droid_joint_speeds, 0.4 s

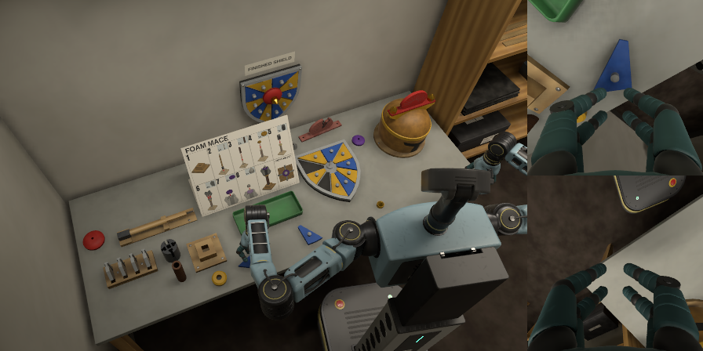R joints 115 97 -112 131 90 -95 -35, 333 -361 135, 0 0 -100, 34 94 0, 22, tips 19 -19 131, 19 19 131, -19 19 131, -19 -19 131. L joints 83 127 -97 129 -100 89 -112, 181 511 72, -21 10 -97, -42 -91 0, 22, tips 19 19 131, 19 -19 131, -19 -19 131, -19 19 131. Torso joints 615. Base. Camera -445 557 1515, 55 -8 -83, -15 -99 0

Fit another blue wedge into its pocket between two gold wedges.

[0.00, 0.00, 0.00, 0.00, 0.00, 0.00, 0.00, 0.80, 0.000, 0.000, 0.000, 0.000, 0.000, 0.000, 0.000, 0.000, 0.000, 0.000, 0.000, 0.000, -0.01, -0.01, -0.01, 0.00, 0.00, -0.01, 0.01, 0.81, 0.000, 0.000, 0.000, 0.000, 0.000, 0.000, 0.000, 0.000, 0.000, 0.000, 0.000, 0.000, 0.000, 0.000, 0.000, 0.000]
